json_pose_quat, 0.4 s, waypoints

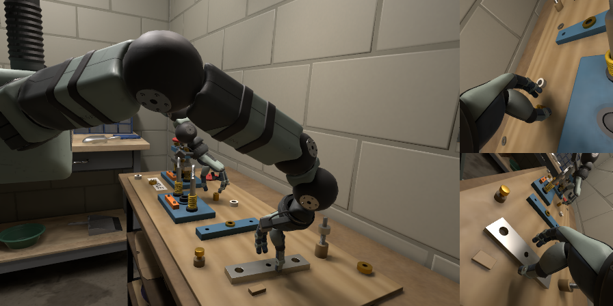R 478 -375 43, 0 0 -100, 13 99 0, 54, tips 12 6 105, 20 72 106, 5 73 106, -8 34 55. L 527 7 61, 0 0 -100, -85 53 0, 33, tips 13 -16 104, 20 -62 106, 5 -62 105, -9 -34 55. Base. Camera 146 -787 353, 47 86 -19, 88 -47 6
{"right": {"position": [0.478, -0.375, 0.043], "rotation": [0.002, 0.066, 0.998, 0.000], "gripper": 0.054, "thumb": [0.012, 0.006, 0.105], "index": [0.020, 0.072, 0.106], "middle": [0.005, 0.073, 0.106], "ring": [-0.008, 0.034, 0.055]}, "left": {"position": [0.527, 0.007, 0.061], "rotation": [0.001, 0.484, -0.875, 0.000], "gripper": 0.033, "thumb": [0.013, -0.016, 0.104], "index": [0.020, -0.062, 0.106], "middle": [0.005, -0.062, 0.105], "ring": [-0.009, -0.034, 0.055]}, "base": [0.000, 0.000, 0.000]}

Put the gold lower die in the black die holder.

{"right": {"position": [0.478, -0.376, 0.042], "index": [0.020, 0.073, 0.106], "ring": [-0.008, 0.034, 0.054]}, "left": {"position": [0.550, 0.028, 0.054], "rotation": [-0.002, 0.497, -0.868, 0.000], "thumb": [0.013, -0.017, 0.104]}}
